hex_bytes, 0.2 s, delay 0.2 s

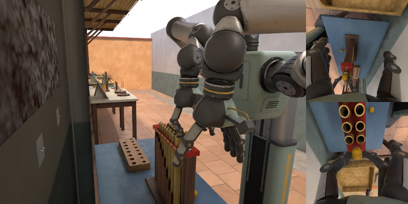R 112 221 617, 1 100 -1, 95 0 31, 21, tips 0 -20 145, 23 78 145, 0 19 146, -23 78 145. L 126 211 427, -4 99 16, -95 1 -30, 126, tips 0 76 145, 23 -74 147, 0 -74 147, -23 -74 147. Base. Camera 567, 0 20 98, 100 0 0

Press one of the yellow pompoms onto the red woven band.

7F17DC82C7C17EC7E1F2E800800800800800800800800800800800800800800800800800800000800800800800800800800800800800800800800800800
